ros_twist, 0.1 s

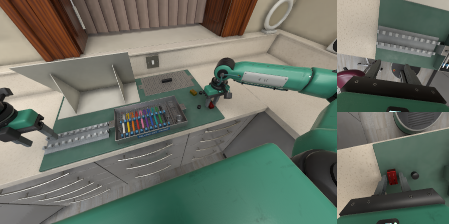R 481 -385 32, 0 0 -100, 1 100 0, 34. L 440 329 133, 0 0 -100, 0 -100 0, 68. Base. Camera 127 -24 511, 60 -20 -77, -31 -95 0

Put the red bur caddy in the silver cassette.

right_twist: {linear: {x: 0.000, y: 0.000, z: 0.000}, angular: {x: 0.00, y: 0.00, z: 0.00}}
right_gripper: {position: 0.000}
left_twist: {linear: {x: 0.000, y: 0.000, z: 0.000}, angular: {x: 0.00, y: 0.00, z: 0.00}}
left_gripper: {position: 0.068}
cmd_vel: {linear: {x: 0.000, y: 0.000}, angular: {z: 0.00}}
